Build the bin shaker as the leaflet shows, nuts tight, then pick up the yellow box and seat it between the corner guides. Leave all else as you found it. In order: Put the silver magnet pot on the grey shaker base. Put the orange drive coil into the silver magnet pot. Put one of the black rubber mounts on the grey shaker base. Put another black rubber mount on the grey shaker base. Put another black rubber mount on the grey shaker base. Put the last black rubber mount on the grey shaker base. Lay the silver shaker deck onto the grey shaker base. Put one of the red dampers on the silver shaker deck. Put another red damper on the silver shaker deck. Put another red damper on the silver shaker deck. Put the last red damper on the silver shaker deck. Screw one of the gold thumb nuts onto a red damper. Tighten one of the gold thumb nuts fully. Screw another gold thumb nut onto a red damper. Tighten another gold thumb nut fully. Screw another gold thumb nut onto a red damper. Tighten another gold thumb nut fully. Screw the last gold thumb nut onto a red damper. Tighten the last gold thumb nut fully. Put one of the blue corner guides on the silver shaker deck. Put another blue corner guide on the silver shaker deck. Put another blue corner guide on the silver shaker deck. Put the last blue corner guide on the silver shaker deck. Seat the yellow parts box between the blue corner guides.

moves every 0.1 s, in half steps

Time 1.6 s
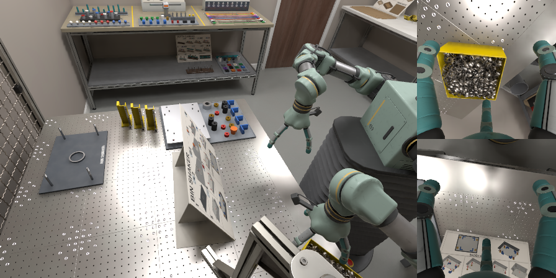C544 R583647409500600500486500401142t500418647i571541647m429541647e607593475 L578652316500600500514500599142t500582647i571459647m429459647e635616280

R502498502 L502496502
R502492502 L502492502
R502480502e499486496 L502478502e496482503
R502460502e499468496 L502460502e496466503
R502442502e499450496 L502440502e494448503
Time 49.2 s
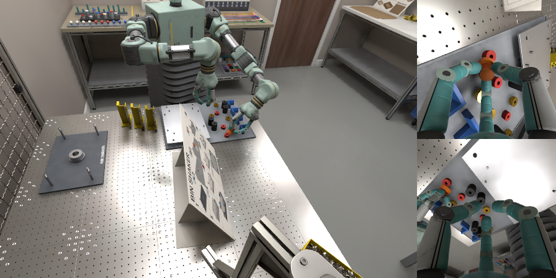C544 R503646466500600500440500580021t500482647i516509646m484509646e432592467 L538679459439574471437433461018t500517646i515491646m486491645e557634546

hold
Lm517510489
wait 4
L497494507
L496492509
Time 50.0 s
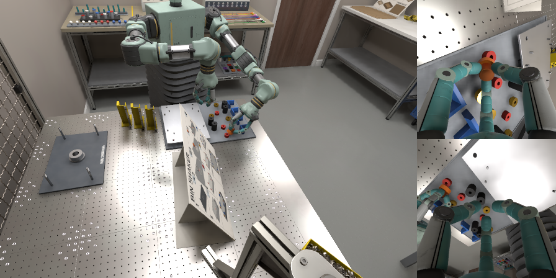C544 R503646466500600500440500580021t500482647i516509646m484509646e432592467 L538678459439574471437433461018t500517646i515491645m486492645e557634546

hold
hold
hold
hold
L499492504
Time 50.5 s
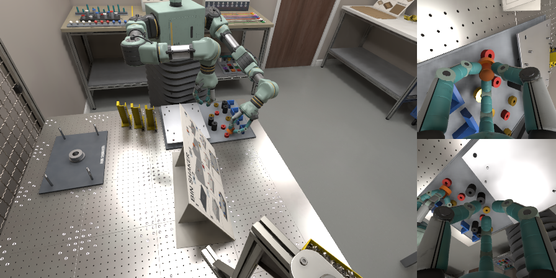C544 R503646466500600500440500580021t500482647i516509646m484509646e432592467 L538678460439574471437433461018t500517646i515491645m486492645e557635546

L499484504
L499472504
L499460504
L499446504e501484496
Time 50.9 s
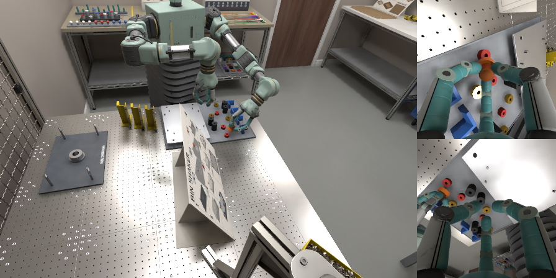C544 R503646466500600500440500580021t500482647i516509646m484509646e432592467 L538674460439574471437433461018t500517646i515491645m486492645e558634547

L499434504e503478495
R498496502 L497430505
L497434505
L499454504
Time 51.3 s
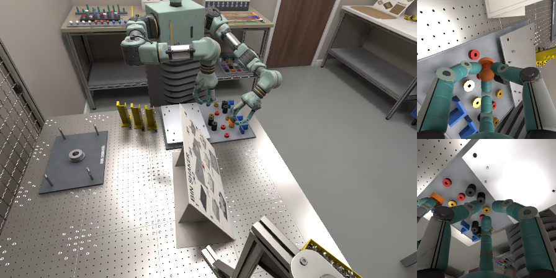C544 R503646466500600500440500580021t500482647i516509646m484509646e432592467 L538664460439574471437433461018t500517646i515491645m486492645e560631547

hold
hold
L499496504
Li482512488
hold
